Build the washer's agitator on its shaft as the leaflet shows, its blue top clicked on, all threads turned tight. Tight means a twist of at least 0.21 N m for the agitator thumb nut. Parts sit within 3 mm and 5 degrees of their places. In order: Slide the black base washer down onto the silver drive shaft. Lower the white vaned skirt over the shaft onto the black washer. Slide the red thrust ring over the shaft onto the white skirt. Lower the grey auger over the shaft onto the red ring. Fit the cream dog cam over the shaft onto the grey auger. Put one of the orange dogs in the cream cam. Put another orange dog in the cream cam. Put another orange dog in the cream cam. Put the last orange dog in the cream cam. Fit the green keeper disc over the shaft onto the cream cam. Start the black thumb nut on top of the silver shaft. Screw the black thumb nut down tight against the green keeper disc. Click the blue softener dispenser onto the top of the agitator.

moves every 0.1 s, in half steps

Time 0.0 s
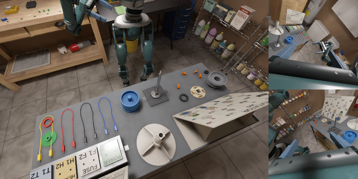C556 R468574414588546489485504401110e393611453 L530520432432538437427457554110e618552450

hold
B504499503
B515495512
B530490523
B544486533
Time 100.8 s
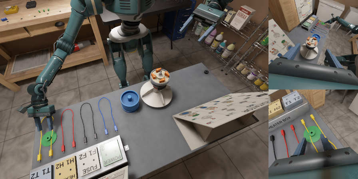C556 R380657289505568427400500494048e395612403 L560582370434556449439500579087e627562465

R507504480e514502475
R512510460e523500454
R513518455499498498500
R509524464
R506526476
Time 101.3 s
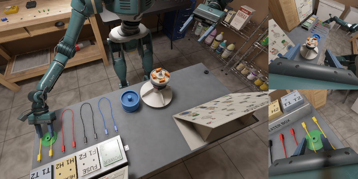C556 R382661281506568427400501493048e399612394 L560582370434556449439500579087e627562465

R504526482
R501516489
hold
R500500500
R501500502500500500473
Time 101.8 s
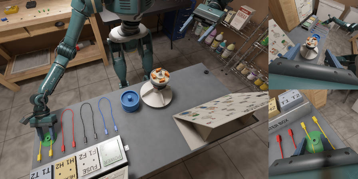C556 R382664279505568427400501493048e401611390 L560582370434556449439500579087e627562465

hold
hold
hold
hold
hold
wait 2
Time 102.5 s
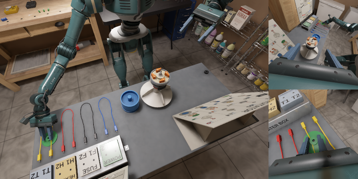C556 R382664279505568427400501493027e401611390 L560582370434556449439500579087e627562465

R509476504500498500500
R521450509500494500500
R549442520500484500500
R579448533500474500500e483510546
R596458541500470500500e490514546
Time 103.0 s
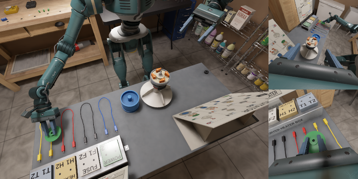C556 R395653284515568428402500480027e397612397 L560582370434556449439500579087e627562465

R600458541500470500500
R600460541499470498500
R603460543499468498500
R601462543500468500500
R601460543500468500500
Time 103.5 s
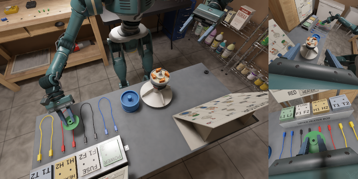C556 R421643296533568435411500454027e394613406 L560582370434556449439500579087e627562465

R600460541499468498500e500500506
R603460543501468498500e502502499
R603458543501468498500e502500493
R600458541500468500500
R599460544500470500500
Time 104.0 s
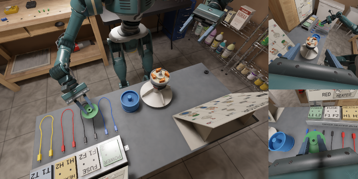C556 R445633306549568446426500433027e394613406 L560582370434556449439500579087e627562465

R599462544500470500500
R599460544499468498500
R599460544499468498500e518502468
R599460546499468498500e525504462
R601460545500470500500e530504457
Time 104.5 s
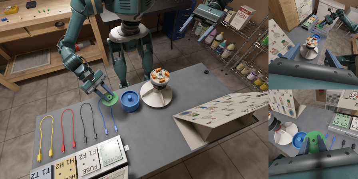C556 R473622320563568463449500414027e397613399 L560582370434556449439500579087e627562465

R599460546500470500500e535502451
R597458546501470498500e540502450
R597458546501468498500e548502448
R597460546499468498500e556502448
R597460546500468500500e562500446
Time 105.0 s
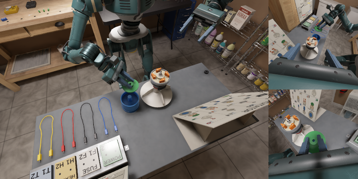C556 R498612332571568482475500403027e409613385 L560582370434556449439500579087e627562465

R595460547500470500500e569496448
R588464543500472500500e566494453
R574470536499476498500e560494463
R557476526501482498500
R541482520502488499500
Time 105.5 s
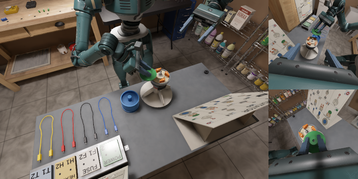C556 R517605341573568497495501400027e425612374 L560582370434556449439500579087e627562465

R520492511500494500500
hold
hold
R499500498
hold
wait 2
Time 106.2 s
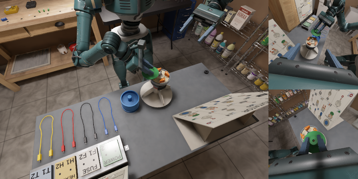C556 R520604342573568499497501400027e427612373 L560582370434556449439500579087e627562465

R525502510
R549506520
R561506525
R556506522
R540510516
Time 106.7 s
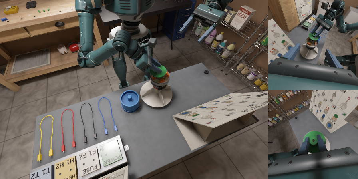C556 R530605346573568499498501400027e435612372 L560582370434556449439500579087e627562465

R523514510 L500500500
R509518504
R502522501
R500528500
R500528500
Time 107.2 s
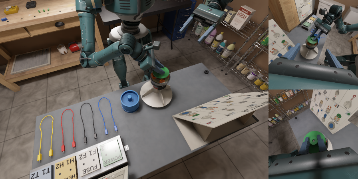C556 R534610348574568499498501400027e436614374 L560582370434556449439500579087e627562465

R500518500e501510510
Re504506507
hold
hold
hold
R500502500501500502511
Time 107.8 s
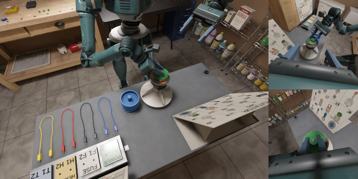C556 R534612348574568499497501400027e436616376 L560582370434556449439500579087e627562465

hold
R500500500500500500500
hold
hold
hold
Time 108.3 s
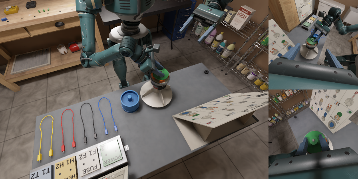C556 R534612348573568499497501400038e436616376 L560582370434556449439500579087e627562465

R481482499 L528522497507494496496
R461464500500500500505 L558544493516486491490
R446452500499500498500 L578560491524480489500
R440452500499498496517 L586568489527476486493
R431446498500498492500 L589572493527474486500
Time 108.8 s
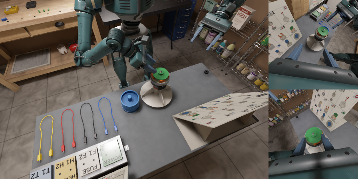C556 R522602348575567499498500400056e429613374 L577596368448570452427493568070e627562467

R421442498499496490520 L586574498527474486494
R417440500501496487500e442488509 L582574505527476484500
R419440499501496487516e447488512 L579576510527476484497
R425446499499496490500e453488511 L576580515527474484500
R435452499500496492507 L572582522529474486497
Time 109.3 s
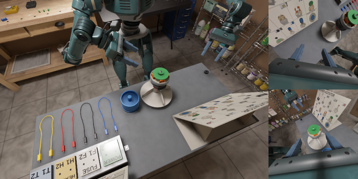C556 R501587348581559501501500400086e414609376 L598616371468586461413489548058e627563466

R450464499500496492500 L567582527529476486500
R464474497500498494500 L565582532527476486500e500502492
R481488499 L562588539527476484500
L559588544527474484495
L557590549529474486500
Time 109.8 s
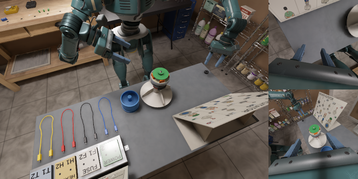C556 R495582347583556502502500400087e409608377 L615638381486597480403492525053e627565465

L555588550527476486500
L549580545525478487500
L544570540522480488497
L535554530518484489500
L525538522512490493500
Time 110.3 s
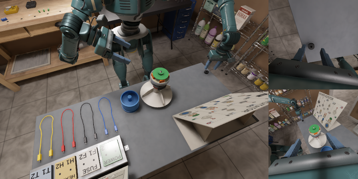C556 R495583347583556502502500400087e409608377 L626656391499600498400499507050e626570461

L511520511507494496500
L503508505
hold
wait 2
L500516506
L499532511
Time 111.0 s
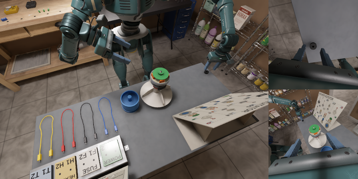C556 R495583347583556502502500400087e409608377 L627660393500600500400500505050e626572460

L499540511
L500536506
L501532504
L500526500
L500516500
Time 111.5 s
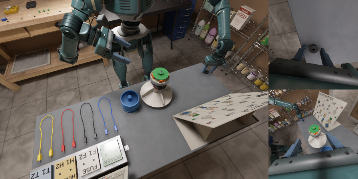C556 R495583347583556502502500400087e409608377 L627668395500600500400500505050e625575459

hold
L500500500
L500500500498500499472
hold
L500500500500500500500
hold
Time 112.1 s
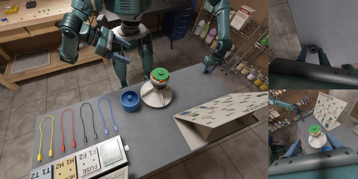C556 R495583347583556502502500400087e409608377 L627669395500600499400500505036e625575459

hold
hold
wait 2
L493474498
L481446493
L460430482500498500500
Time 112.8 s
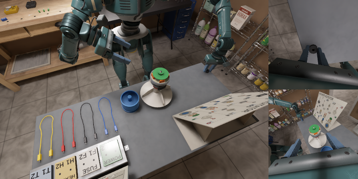C556 R495583347583556502502500400087e409608377 L626665394500600499400500505028e625573460

L436432472501496502500
L424434464502496499500
L420434464502496499500
L415434463500496500500e498490461
L418436464501496502500e497488457
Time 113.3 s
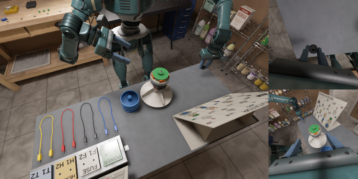C556 R495583347583556502502500400087e409608377 L606646385501600499400501501028e626570455

L418436464501496502500
L420436464501494502500
L417434462
L417436462500496500500
L418436464500496500500
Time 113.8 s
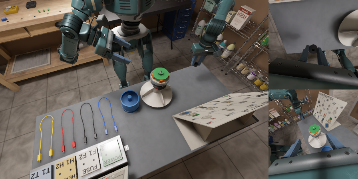C556 R495583347583556502502500400087e409608377 L585629375500600499400500497028e623569440

L418438464500496500500
L415440463500496500500
L415444461500494500500
L412450459
L410456458500496500500
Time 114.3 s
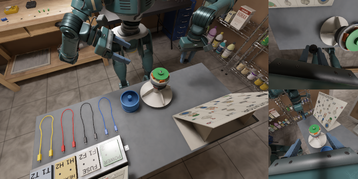C556 R495583347583556502502500400087e409608377 L563614365501600499400500492028e613565420

L406464457501496502500
L406470457501494502500
L413480461
L422488465500496500500
L441496472
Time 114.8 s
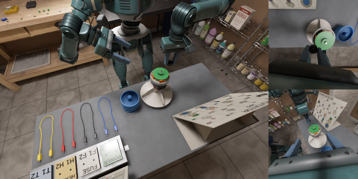C556 R495583347583556502502500400087e409608377 L542607355500600499401500489028e597562402

L457498480
L478500489498498501500
hold
hold
hold
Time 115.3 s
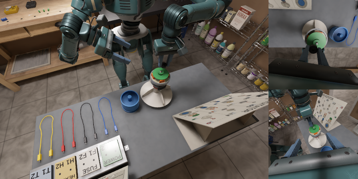C556 R495583347583556502502500400087e409608377 L534607351500600499401500487028e592562399

hold
L491508490
L485516481
L487518483
L493516489
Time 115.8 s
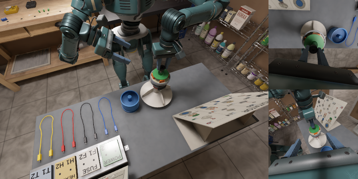C556 R495583347583556502502500400087e409608377 L532609349500600499401500487028e589563397

L497514497
L498512499
L500508500
hold
hold
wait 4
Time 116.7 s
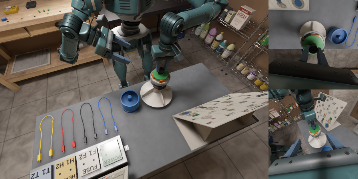C556 R495583347583556502502500400087e409608377 L532611348500600499401500487027e588564397

L502504499499546498500
L502504499499590498500
L502504499499610498500
L502504499499612498500
L502504499499612498500
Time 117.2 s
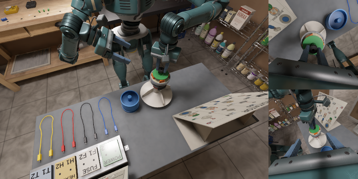C556 R495583347583556502502500400087e409608377 L532611348500600499416500554027e589563397

L500504500499614496500
L500504500497614497500
L500504500498614499500
L500504500499614498500
L501504502499612498500
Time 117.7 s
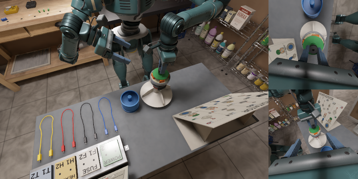C556 R495583347583556502502500400087e409608377 L532611348500600499500501600027e589561397

L501504502498614499500
L501504502499614498500
L501504502499614498500
L501504502499614498500
L501504502499614498500
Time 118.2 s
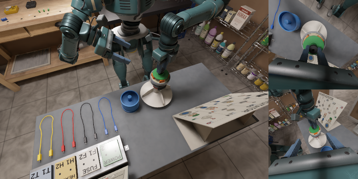C556 R495583347583556502502500400087e409608377 L532611348500600499578500562027e589560397

L501504502499614498500
L501504502499612498500
L501504502499614498500
L501504502499614498500
L501504502499606498500
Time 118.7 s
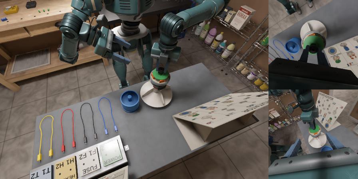C556 R495583347583556502502500400087e409608377 L532611348500600499594500467027e589559397

L501504502499568498500
L502504501499528498511
hold
hold
hold
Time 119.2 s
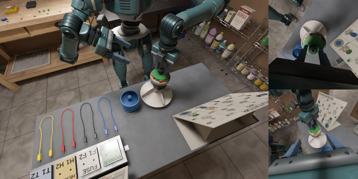C556 R495583347583556502502500400087e409608377 L532612348500600500573500432038e589559397

hold
hold
L500500500500456500500
L500500500500412500500
L500500500501392502500
L500500500501392502500
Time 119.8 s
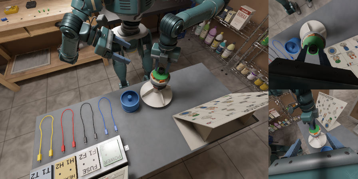C556 R495583347583556502502500400087e409608377 L532612348501600499597499475038e589559397

L500500500501392502500
L500500500500390500500
L500500500500390500500
L500500500501390502500
L500500500501390502500
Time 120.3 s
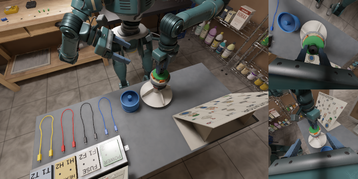C556 R495583347583556502502500400087e409608377 L532612348501600499575500566038e589560397

L500500500501390502500
L500500500500392500500
L501500502500390500500
L501500502500390500500
L500500500501390502500
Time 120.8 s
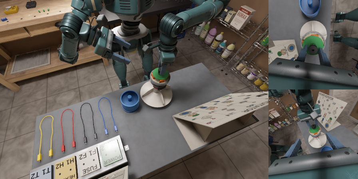C556 R495583347583556502502500400087e409608377 L532612348501600499486501599038e589561397

L500500500501390502500
L500500500501390502500
L500500500500392500500
L500500500500390500500
L498500501501390502500
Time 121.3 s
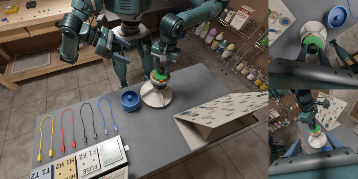C556 R495583347583556502502500400087e409608377 L532612348501600499410501544038e589562397

L498500501501390502500
L500500500500390500500
L500500500500392500500
L500500500501392502500
L500500500501392502500
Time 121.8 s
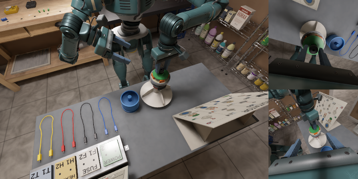C556 R495583347583556502502500400087e409608377 L532612348500600499414500450038e588564397

L500502500501390502500
L500502500502390499500
L500500500502390499500e494518500
L499498498500398500500
L500500500501436502500
